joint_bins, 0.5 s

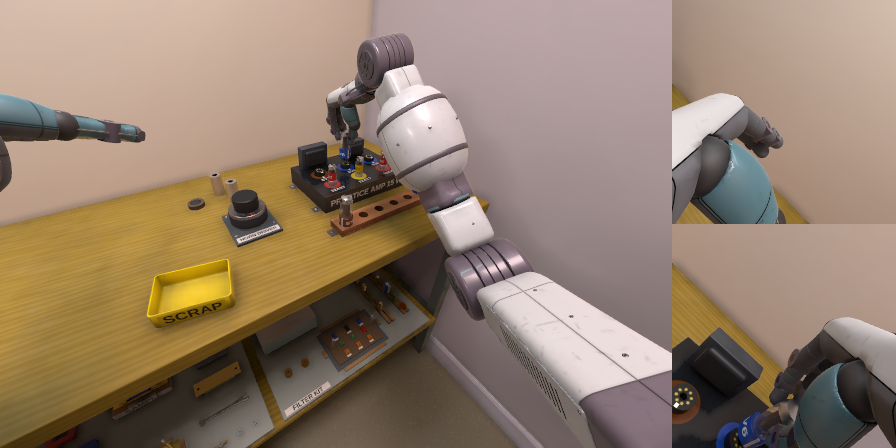R joints 94 19 -17 84 26 -87 -9, 979 -233 146, 25 -15 -96, 91 36 18, 19, tips 21 37 153, 34 76 154, 8 76 154. L joints 91 49 -34 144 15 -106 134, 690 210 298, 85 -40 -34, -44 -90 -5, 119, tips 21 13 152, 30 -130 154, 6 -130 154. Torso joints 275. Base. Head -14 38. Camera 263 -22 416, 77 -20 -61, -25 -97 0

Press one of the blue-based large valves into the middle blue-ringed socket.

128 128 128 128 128 128 128 10 127 121 132 128 131 130 129 132 129 128 128 128 128 128 128 128 255 128 128 128 128 128 128 128 128 128 128 128 128 128 128 128
